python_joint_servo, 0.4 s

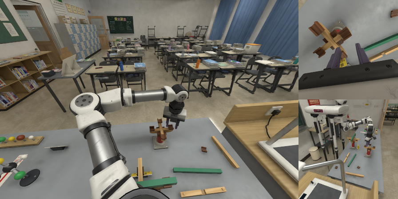R joints -35 105 85 119 75 88 -61, 617 -182 219, 1 0 -100, -39 -92 -1, 40. Torso joints 676. Base. Camera 257 -10 683, 80 -9 -59, -11 -99 0
arm.servo_j([-0.613, 1.825, 1.482, 2.074, 1.312, 1.528, -1.064])
arm.gripper.move(0.040)
torso.move(0.676)
base.move(0.000, 0.000, 0.000)

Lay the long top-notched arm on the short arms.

arm.servo_j([-0.487, 1.804, 1.505, 2.226, 1.348, 1.484, -1.033])
